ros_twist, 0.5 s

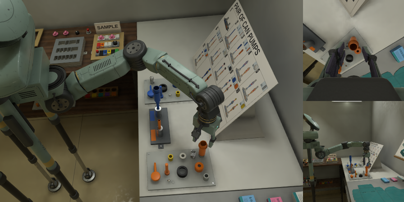R 759 -273 137, 0 0 -100, 65 -76 0, 50. Base. Camera 505 -793 1053, 8 64 -77, 98 -20 -7

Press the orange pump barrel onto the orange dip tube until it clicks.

twist: {linear: {x: 0.000, y: -0.001, z: -0.047}, angular: {x: 0.00, y: 0.00, z: 0.00}}
gripper: {position: 0.050}
cmd_vel: {linear: {x: 0.000, y: 0.000}, angular: {z: 0.000}}
